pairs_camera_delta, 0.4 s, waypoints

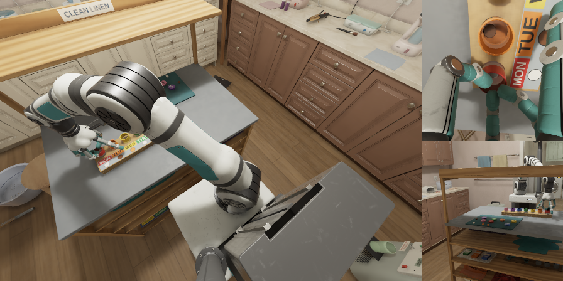R -500 44 691, 0 52 85, -20 84 -51, 13, tips 0 -15 133, 100 -33 140, 9 12 133, -8 11 133, -98 -32 141. Base. Camera 676, 0 -52 -85

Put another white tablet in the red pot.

position x=+0 y=-1 z=-3 rotation rx=+0.0 ry=+0.2 rz=+0.2 grip=+19 thumb thumb_x=+0 thumb_y=-9 thumb_z=+0 index index_x=+8 index_y=-3 index_z=-6 middle middle_x=+6 middle_y=+8 middle_z=+0 ring ring_x=-6 ring_y=+9 ring_z=+0 little little_x=-12 little_y=-4 little_z=-9
